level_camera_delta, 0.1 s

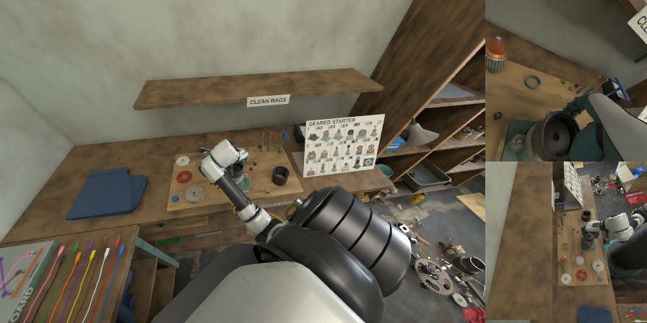R -35 566 464, 0 100 0, 31 0 95, 75, tips 16 2 125, 24 92 126, 6 92 126, -10 43 56, -22 42 51. Base. Head -44 49. Camera 724, 0 75 66, 100 0 0

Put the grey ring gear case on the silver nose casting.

R500499501500500500485t501530498i499486500m500484498r500499500l501499501 B500500500 E501500
